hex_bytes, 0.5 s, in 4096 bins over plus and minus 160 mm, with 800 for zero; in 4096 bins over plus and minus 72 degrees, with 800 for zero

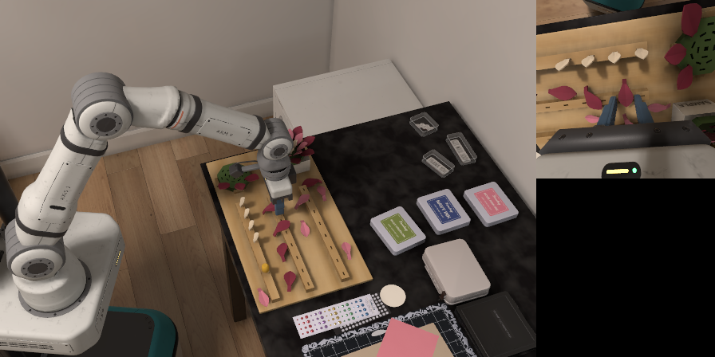R 0 1222 956, 3 100 1, -27 -1 96, 31. Base. Camera 1258, -1 76 65, 100 2 0

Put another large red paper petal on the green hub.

7FE7FF807800804800CB0800800800
